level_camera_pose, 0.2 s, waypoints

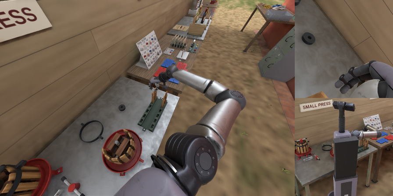R 45 516 484, 0 100 0, -89 0 46, 20, tips 13 23 105, 20 55 106, 6 56 105, -8 34 55. Base. Head -40 52. Camera 712, 0 79 61, 100 0 0
R511629371500600500411500546020t500500500i500500500m500500500r500500500 B500500500 E500500

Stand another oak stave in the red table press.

R511629371500600500411500546019m500499500r500500499 E503501
